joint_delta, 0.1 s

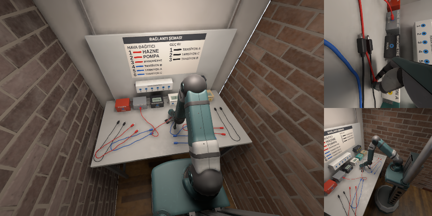R joints 1 51 122 -46 -55, 592 -27 14, 42 -50 -76, 77 64 0, 0, tips 15 39 125, 15 62 126, 6 44 71. Torso joints 724. Base. Head -7 50. Camera 16 164 811, 64 -8 -77, -12 -99 0

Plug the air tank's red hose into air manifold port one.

R500501500500500501t503522491i504477491m500500495 B500500500
